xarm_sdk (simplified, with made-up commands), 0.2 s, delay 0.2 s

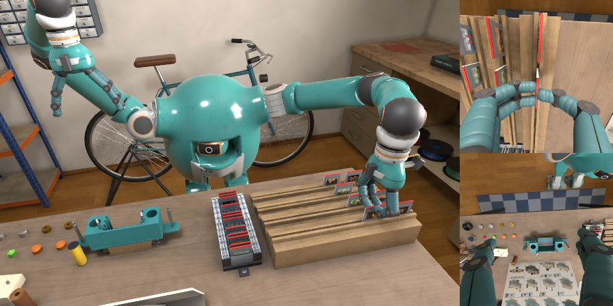R 311 -310 324, 0 0 -100, 0 100 0, 126, tips 0 -75 146, 12 74 147, -12 74 147. L 585 310 105, 0 -1 -100, 100 -1 0, 0, tips 0 9 129, 12 -7 130, -12 -6 130. Base. Camera 1010 -64 598, -83 11 -55, 17 98 -6
right.set_servo_cartesian([311.4, -310.1, 324.2, 180.0, 0.0, 180.0])
right.set_gripper_position(850)
right.move_thumb(0.0, -74.9, 145.6)
right.move_index(11.5, 73.6, 146.7)
right.move_middle(-11.5, 73.6, 146.7)
left.set_servo_cartesian([585.0, 310.2, 105.0, 179.9, 0.6, 89.6])
left.set_gripper_position(0)
left.move_thumb(0.0, 9.1, 129.0)
left.move_index(11.5, -7.1, 130.1)
left.move_middle(-11.5, -6.5, 130.3)
base.move(0.0, 0.0, 0.0)

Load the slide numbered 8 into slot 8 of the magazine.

right.set_servo_cartesian([311.3, -310.2, 324.3, 180.0, 0.1, 180.0])
left.set_servo_cartesian([578.9, 292.3, 153.8, 179.8, 0.6, 89.6])
left.move_thumb(0.0, -1.9, 121.6)
left.move_index(11.5, 2.2, 124.8)
left.move_middle(-11.5, 2.0, 124.9)
